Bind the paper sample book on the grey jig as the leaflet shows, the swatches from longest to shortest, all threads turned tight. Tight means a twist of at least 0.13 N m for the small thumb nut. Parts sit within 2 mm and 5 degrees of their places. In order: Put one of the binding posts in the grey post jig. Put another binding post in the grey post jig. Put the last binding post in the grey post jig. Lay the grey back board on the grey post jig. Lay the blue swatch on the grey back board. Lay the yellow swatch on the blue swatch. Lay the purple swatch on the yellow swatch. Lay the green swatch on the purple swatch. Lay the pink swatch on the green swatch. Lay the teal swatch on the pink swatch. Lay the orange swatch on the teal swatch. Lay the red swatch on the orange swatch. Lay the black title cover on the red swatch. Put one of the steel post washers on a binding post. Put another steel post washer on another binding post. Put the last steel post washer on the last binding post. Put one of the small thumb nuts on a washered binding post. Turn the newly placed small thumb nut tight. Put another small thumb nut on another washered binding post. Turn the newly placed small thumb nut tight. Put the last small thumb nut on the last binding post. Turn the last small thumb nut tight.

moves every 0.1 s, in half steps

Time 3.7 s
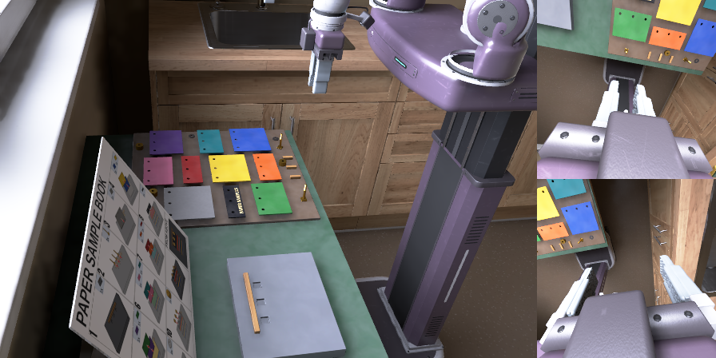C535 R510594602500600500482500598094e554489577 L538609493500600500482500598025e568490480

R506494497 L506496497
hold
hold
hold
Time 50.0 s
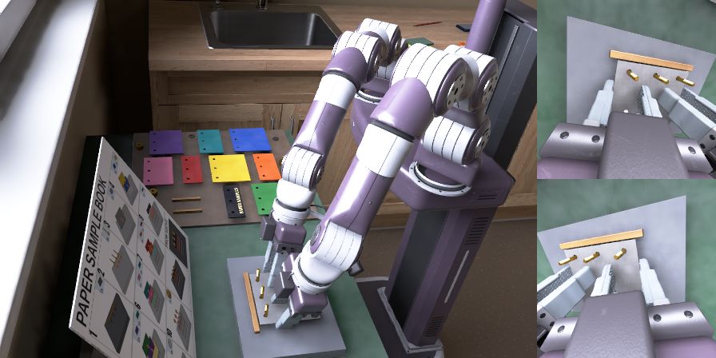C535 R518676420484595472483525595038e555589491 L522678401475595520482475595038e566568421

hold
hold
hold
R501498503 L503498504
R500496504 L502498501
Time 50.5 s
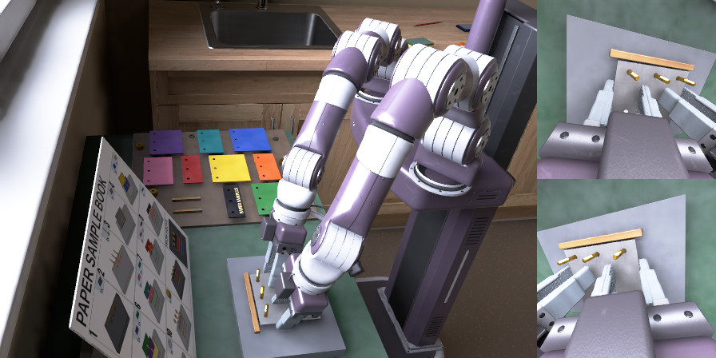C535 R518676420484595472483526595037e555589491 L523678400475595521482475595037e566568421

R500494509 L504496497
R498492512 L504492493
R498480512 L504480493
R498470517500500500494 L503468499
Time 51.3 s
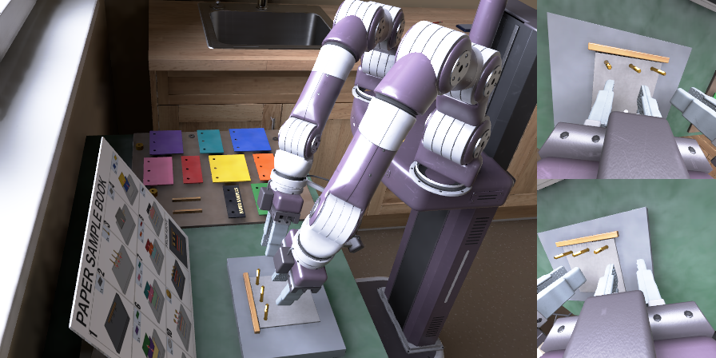C535 R516668434485594471482526595031e555575499 L522670410476595521483474595037e568562427

R490502607502498496500 L489500605501500498500
R489504609 L490502607502500496500
R489502609502500496500 L490502607502502496500
R489502609500500496500 L490502607
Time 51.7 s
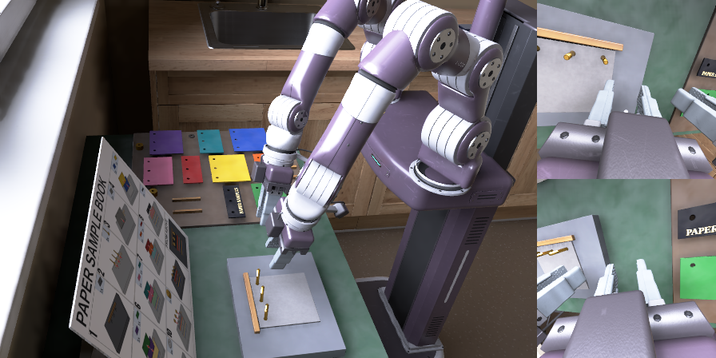C535 R514669457487595471482527595031e552566510 L519670432478595522483475595037e565558438

R491504610 L489502609501500498500
R489504613502500496500 L489502609502500496500
R489504613 L488502611
R489506613502498496500 L487502613503502499500
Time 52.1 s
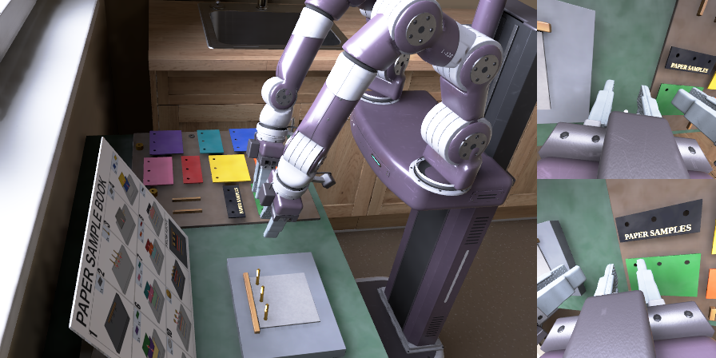C535 R511670480489595470482528594031e550561523 L517671455480596521482475595037e563556451

R489506613502498496500 L488502611503502499500
R489504613502500496500 L489502609504502497500
R491504610502500496500 L487500608
R491504610502500496500 L487500608503502499500
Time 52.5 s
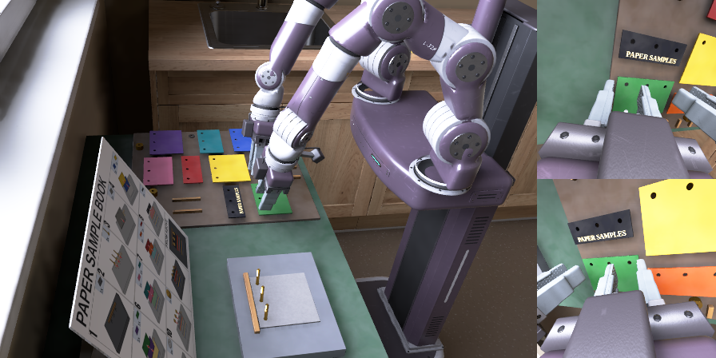C535 R508671504492595470482528594031e549559537 L514672478483596522483475595037e559556463

R491506610502500496500 L489502609504502497500
R489506609502500496500 L487502608
R489506609502500496500 L487502608501500498500
R489504609 L487500608502500496500
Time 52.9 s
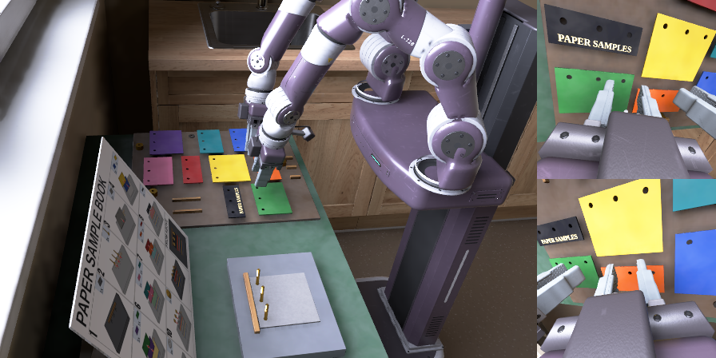C535 R506672527494595469483529594031e548560549 L512673501485596522483475595037e556558477

R491504608502498496500 L487500608
R491504608 L487502608503502499500
R490504607502500496500 L487502608504502497500
R488504606 L488500606
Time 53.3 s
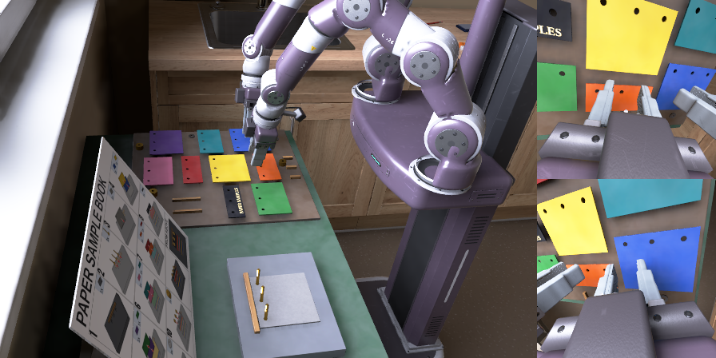C535 R503673550496595469483530594031e545561561 L509674524487597523483475595037e553561490

R490506603504500497500 L489500605503502499500
R492504595504500497500 L489502596503502499500
R493502571 L493500571
R495500545501500498500 L495498545503500499500
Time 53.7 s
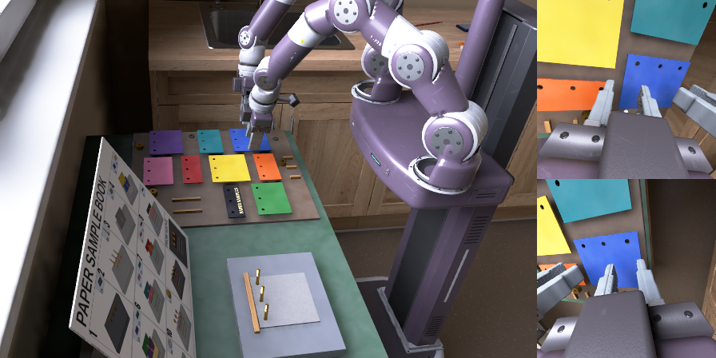C535 R501674568498595469483530594031e543563572 L507675542489597523483475595037e552567500

R498500521 L498498521
hold
R503498499
hold
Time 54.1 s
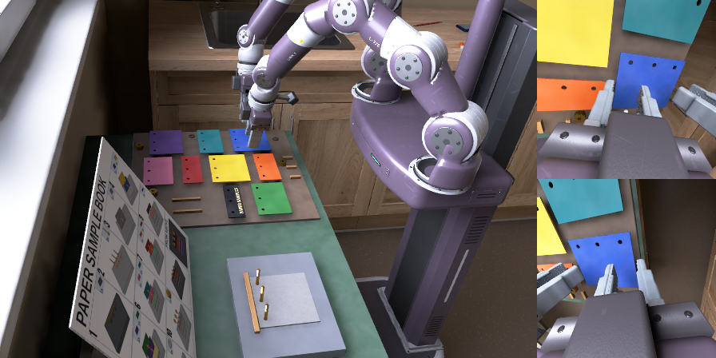C535 R501674569498595470483530594031e542564573 L507675543489596524483474595037e552568502

R503498499
hold
hold
R502498496
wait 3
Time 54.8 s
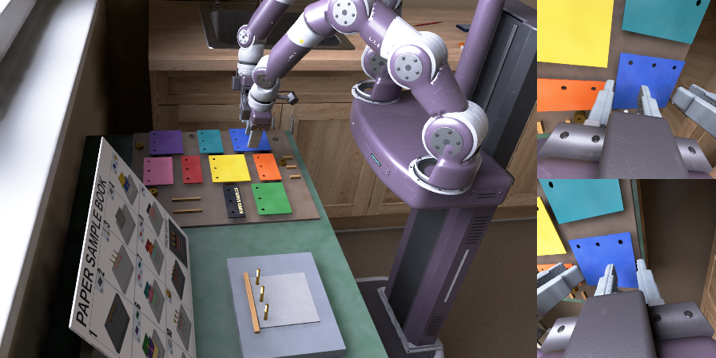C535 R501674569498595470483530594031e542564573 L507675543489596524483474595037e552568502

R504506497 L502506501
R504514493 L501514503
R503524490502498501500 L500524504
R503528490 L499528506
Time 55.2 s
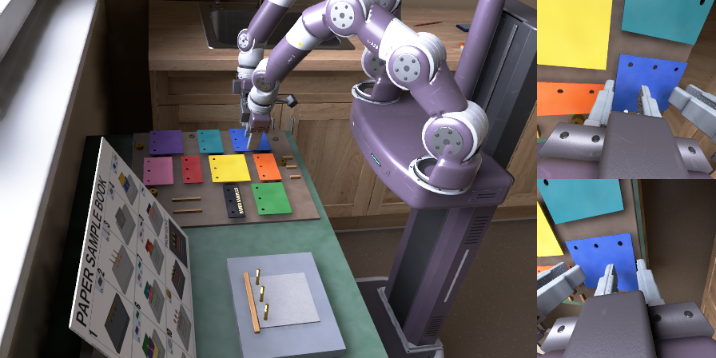C535 R501677568499595470483529594031e541566573 L507678544489596524483474595037e551571503

R502522492 L499524506
R504514493 L503516504502500501500
R504506493 L503506504
R504502493 L503502504
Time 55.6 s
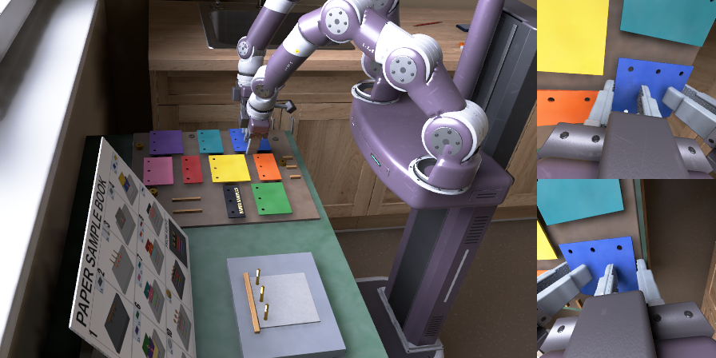C535 R502681567498595470483529594031e539568573 L506682546489596525483474595037e550574504

R503498495 L501500503
R503498495 L501498503
R503494495 L501494503
R504486493 L502486501
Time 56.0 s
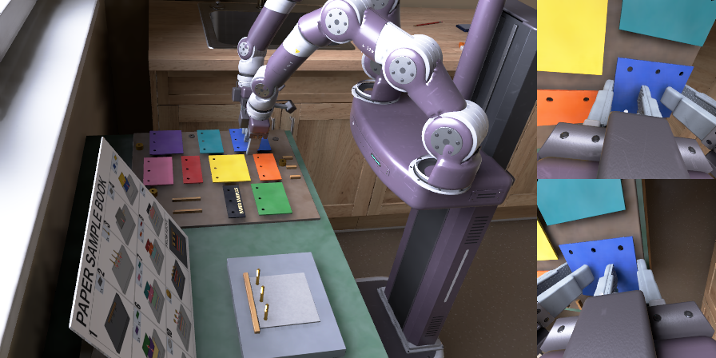C535 R502681566498596471483528594032e539568572 L506682546489596524483474595038e550574504

R506472485 L504472493
R508462472 L507462479
R515468440 L513464448
R524478411 L520476418
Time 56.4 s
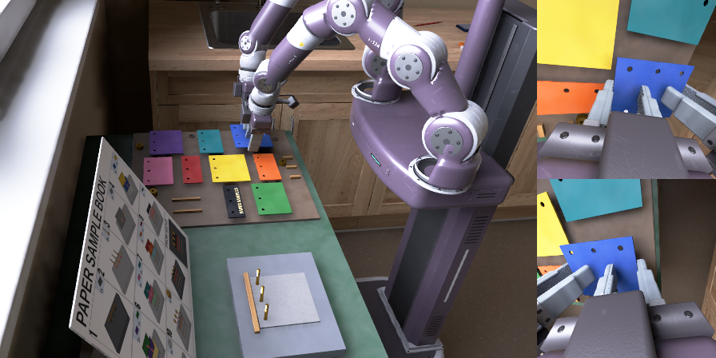C535 R503675561498596471482528594032e543563568 L508676540489596524483474595038e552568500

R526486392 L523486399
R527488386 L524488393
R530490385 L526490392
R530490385 L526490392e509472439
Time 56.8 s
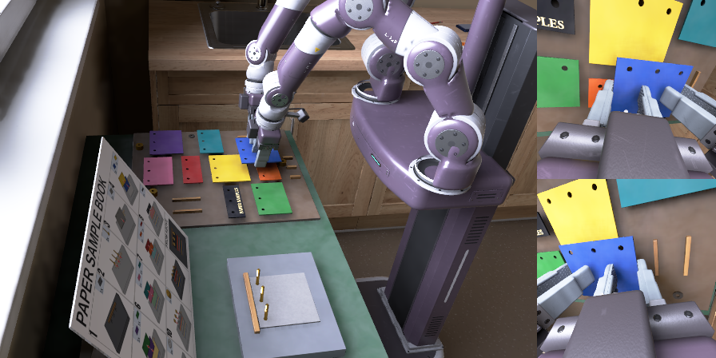C535 R508673538498596472483527595032e547559556 L513674517489596525483473595038e554560487

R528490384496500498500 L526492392e510474438
R528490384 L525492391e513482439
R528490384 L526492392e517484437
R528488384 L526490392
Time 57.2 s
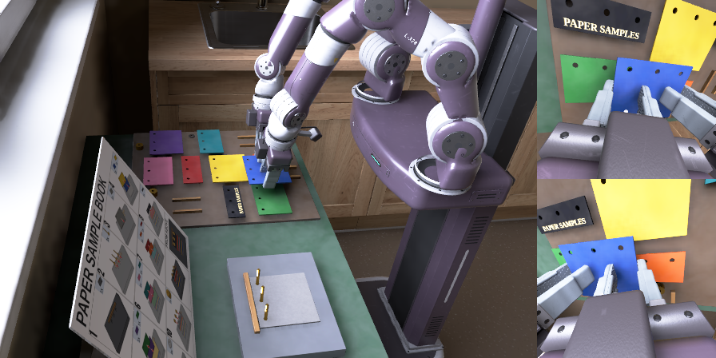C535 R513672514498596472483527595032e550558543 L518672494489596525483473595038e557556473

R528488384 L526492392
R528490384 L526492392
R527488383 L526492392
R527488383 L526492392
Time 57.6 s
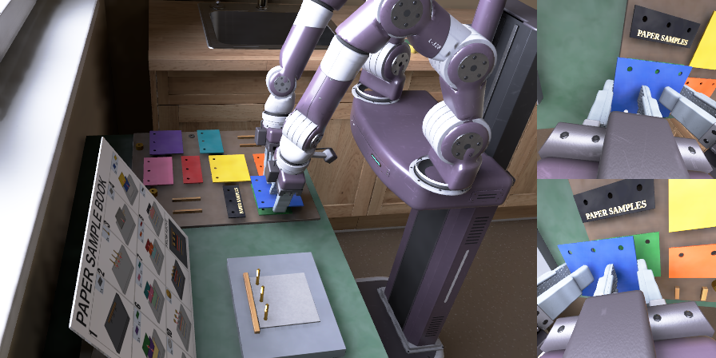C535 R519670490498596472483527595032e552558530 L523670470489596525483473595038e562553459

R527488383 L526492392
R527488383 L527492395498498499500
R525488387 L526492397
R526488388 L525492398
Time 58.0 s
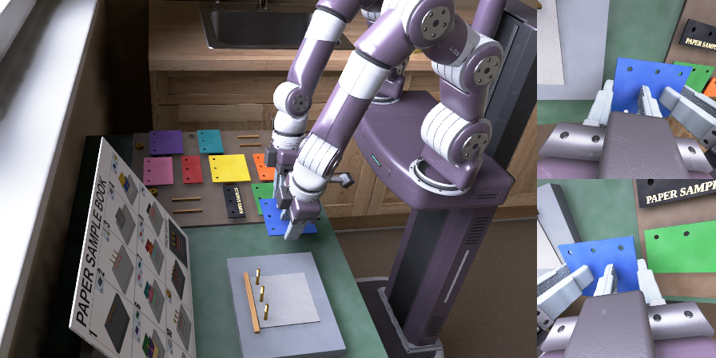C535 R524668466498596472483527595032e554561517 L528669446489596525483473595038e566553446

R526488388 L525494398
R526488385 L526494397498500499500
R527488383 L527492395
R527488383 L526492397
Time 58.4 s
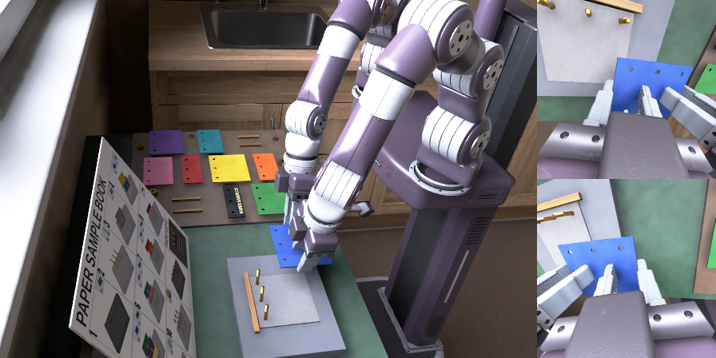C535 R529667443498596472483527595032e557567505 L533667423489596524483474595038e570554434

R522490392 L524492405500500500500
R518492404 L519494415
R505496433 L506500445
R494500463 L494504477
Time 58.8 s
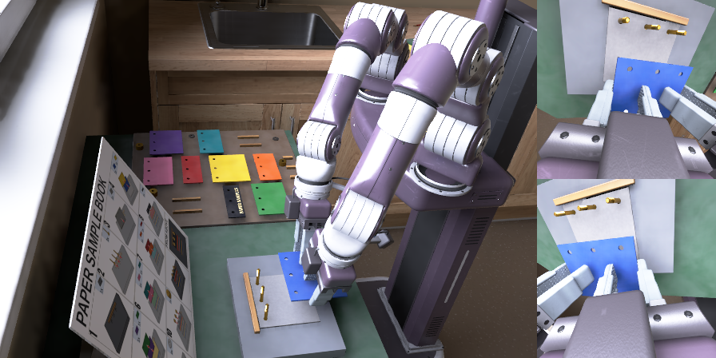C535 R533666424498596473483527595032e559577495 L536667404489596524483474595038e572558425

R489500483 L490504497
R490498493 L491502504
hold
R498496495
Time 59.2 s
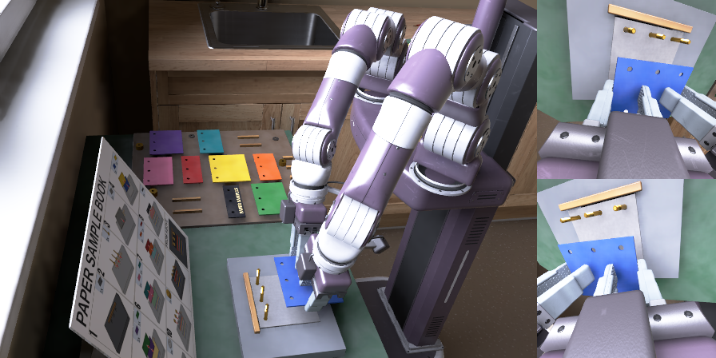C535 R531667422499596472483528595032e558579494 L534668403489597524483475595039e571559424

hold
hold
R489496494 L492500507
R480496492 L481502506
R467498490 L469502504
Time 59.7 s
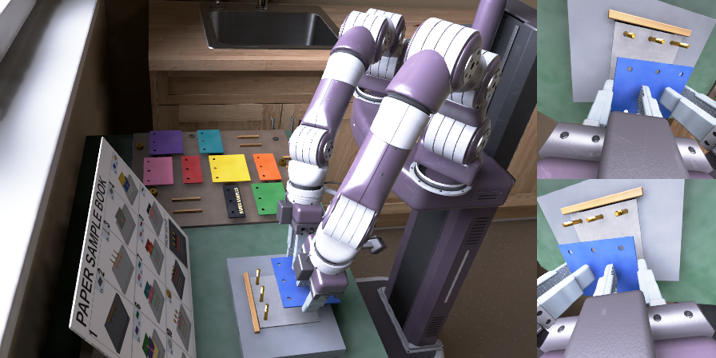C535 R529667422499596472483528595033e557580494 L532668402489597523483475595039e570560424

R461498489 L463502501
R463498490 L465502502
R471500492 L473504504
R481500493 L483504507
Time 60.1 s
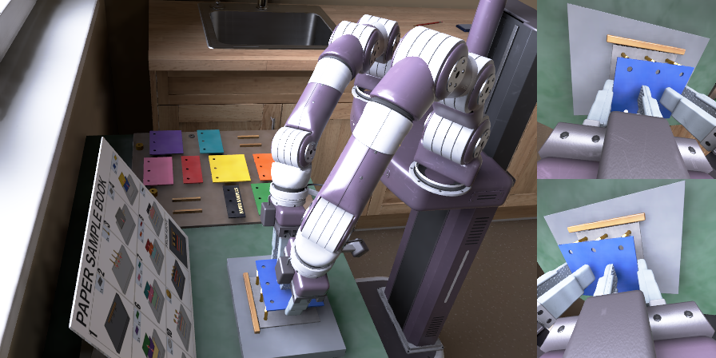C535 R521668421499596472483528595032e553585493 L525669401489597523483475595039e566563423

R489502494 L492504507
R496502495 L496506507
R497502496 L498506508
R497504496 L499506511
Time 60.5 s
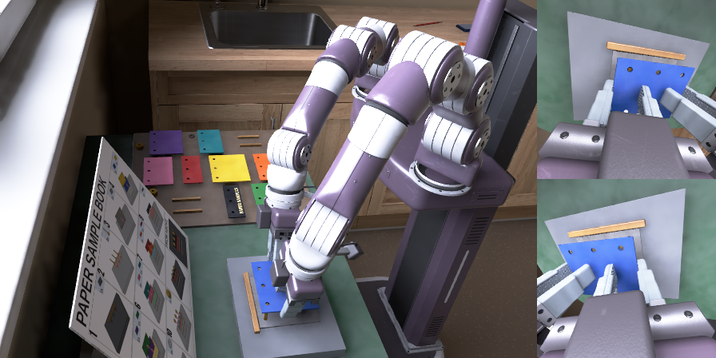C535 R520669420499596472483528595032e552587493 L524670401489597523483475595039e564564422

L502506510
R500500496
hold
hold
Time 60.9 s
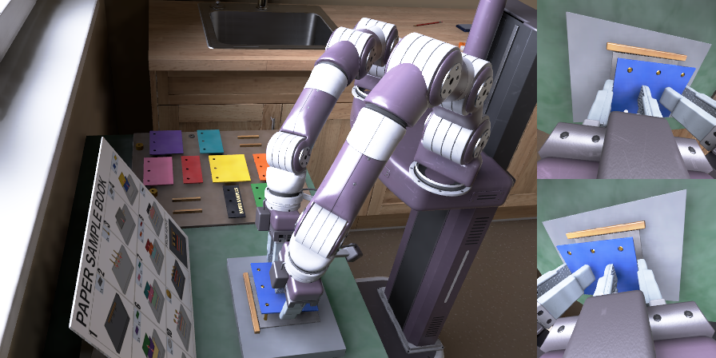C535 R520670420499596472483528595033e552588492 L524671401489597523483475595039e564565422

hold
R499490497 L502494510
R502484496 L503490511
R512482499 L514486512
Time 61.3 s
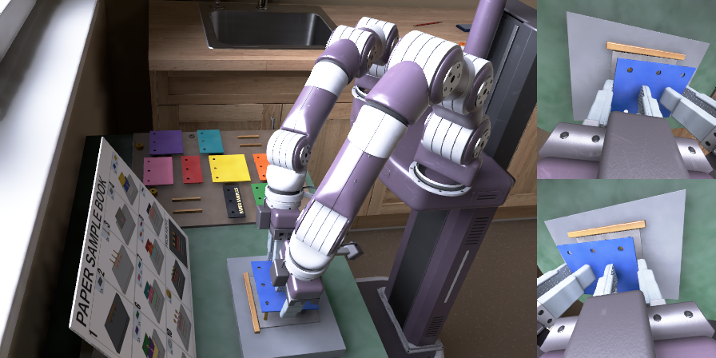C535 R520668420499596472483528594033e552587493 L524670401489597523483475595039e564564422

R526482502 L527486514
R538484504 L539488516
R545488505 L547492518
R538490504 L541494517
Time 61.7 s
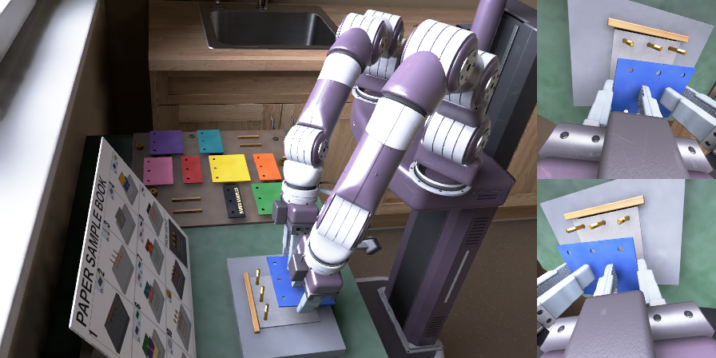C535 R528666422498596471483528594033e556581494 L532668402488597523483475595039e569560424

R528492503 L530496516
R514494498
L506498510
R500494496
